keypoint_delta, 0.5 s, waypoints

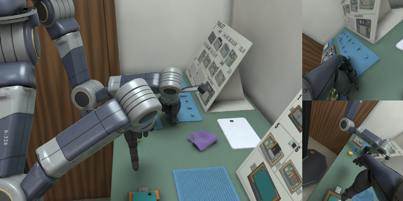R -52 444 628, -1 100 9, -5 -9 100, 96, tips 15 -12 123, 21 106 124, 4 106 125, -13 107 122, -28 104 102. L 68 557 963, 0 100 3, -3 3 -100, 12, tips 18 -28 107, 18 -66 108, 7 -44 74, -10 -40 66, -22 -39 59. Base. Camera 559, -1 44 90, 100 3 0

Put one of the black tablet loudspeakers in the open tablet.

R500500500t500500500i500500500m500500500r500500500 L500498500501501507500501493t500495500i500505500m500500500r500500500l501500499 B500500500
